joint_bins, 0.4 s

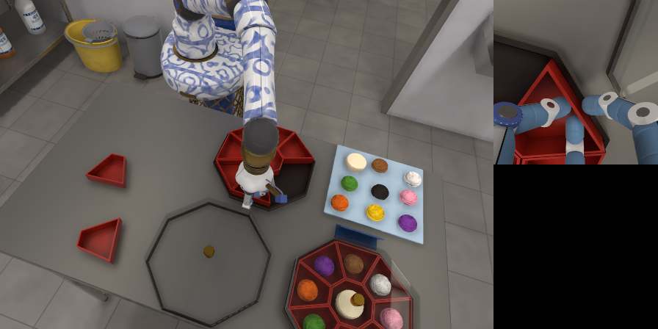R joints -53 59 -33 64 32 66 81, 538 360 33, -1 1 -100, 49 -87 -1, 12, tips 0 -14 143, 14 8 144, -11 5 142. Torso joints 533. Base. Camera 929 418 757, -55 -11 -83, -30 95 7

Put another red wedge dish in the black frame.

126 120 118 129 130 139 124 43 128 123 130 131 130 130 123 132 131 129 128 128 128
